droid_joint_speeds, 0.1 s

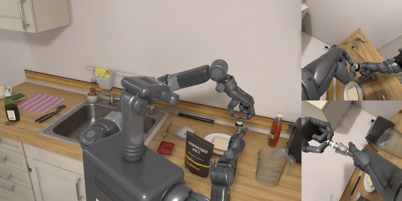R joints 18 7 -23 121 -13 -31 120, 518 -42 241, 55 79 27, 81 -58 6, 0, tips 64 97 78, 23 43 57, 5 42 52, -12 41 46, -28 39 49. L joints 109 9 -72 71 97 -75 1, 497 -91 330, 6 -3 -100, -43 90 -5, 1, tips 18 -35 106, 19 -57 108, 6 -45 65, -10 -42 57, -22 -42 52. Torso joints 316. Base. Camera -418 -475 865, 64 62 -45, 70 -71 2

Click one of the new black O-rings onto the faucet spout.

[0.00, 0.00, 0.00, 0.00, 0.00, 0.00, 0.00, 1.00, 0.000, 0.000, 0.000, 0.000, 0.000, 0.000, 0.000, 0.000, 0.000, 0.000, 0.000, 0.000, 0.000, 0.000, 0.000, -0.01, 0.00, 0.00, 0.01, -0.01, 0.01, 0.01, 1.00, 0.000, 0.000, 0.000, 0.000, 0.000, 0.000, 0.000, 0.000, 0.000, 0.000, 0.000, 0.000, 0.000, 0.000, 0.000, 0.000, 0.000, 0.000, 0.00]
